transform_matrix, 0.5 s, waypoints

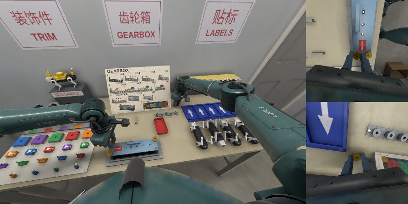R 637 -261 17, 9 4 -99, -38 92 0, 24. L 357 141 98, 1 0 -100, -97 25 -1, 23. Base. Head -8 42. Camera 112 -12 540, 74 -10 -67, -14 -99 0
right matrix: -0.918 -0.384 0.094 0.637 -0.383 0.923 0.037 -0.261 -0.101 -0.002 -0.995 0.017; gripper: 0.024
left matrix: -0.247 -0.969 0.007 0.357 -0.969 0.247 -0.001 0.141 -0.001 -0.007 -1.000 0.098; gripper: 0.023
base: 0.000 0.000 0.000
head: -0.139 0.731

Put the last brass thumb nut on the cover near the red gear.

right matrix: -0.892 -0.440 0.101 0.632 -0.437 0.898 0.050 -0.264 -0.112 0.000 -0.994 0.034; gripper: 0.000
left matrix: -0.248 -0.969 0.007 0.357 -0.969 0.248 -0.001 0.141 -0.001 -0.007 -1.000 0.098; gripper: 0.000
head: -0.140 0.729
